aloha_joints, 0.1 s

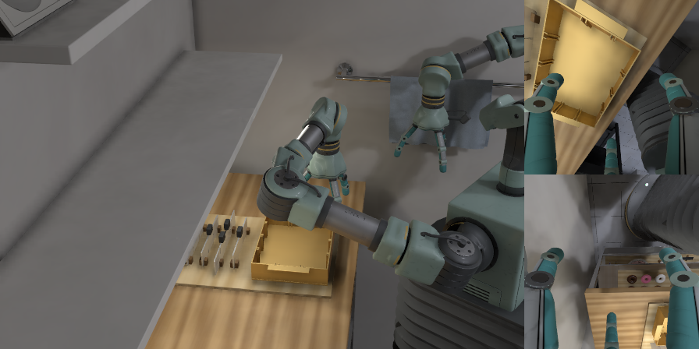R joints -18 144 27 121 -67 77 111, 370 -259 1021, 0 0 -100, 0 100 0, 142, tips 0 -82 147, 71 41 147, -71 41 147. L joints 110 30 -84 105 -113 124 -55, 439 110 1010, 0 0 -100, 0 -100 0, 142, tips 0 82 147, 71 -41 147, -71 -41 147. Torso joints 250. Base. Camera -451 1290 1911, 60 -64 -48, -74 -67 -3
[1.913, 0.516, -1.472, 1.837, -1.969, 2.170, -0.964, 1.00, 0.000, 0.082, 0.147, 0.071, -0.041, 0.147, -0.071, -0.041, 0.147, -0.315, 2.508, 0.472, 2.113, -1.164, 1.349, 1.937, 1.00, 0.000, -0.082, 0.147, 0.071, 0.041, 0.147, -0.071, 0.041, 0.147, 0.250, 0.000, 0.000, 0.000]

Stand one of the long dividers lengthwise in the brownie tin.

[1.964, 0.522, -1.568, 1.791, -1.989, 2.178, -1.174, 0.89, 0.000, 0.070, 0.147, 0.061, -0.035, 0.147, -0.061, -0.035, 0.147, -0.316, 2.508, 0.472, 2.114, -1.164, 1.348, 1.939, 1.00, 0.000, -0.082, 0.147, 0.071, 0.041, 0.147, -0.071, 0.041, 0.147, 0.250, 0.000, 0.000, 0.000]
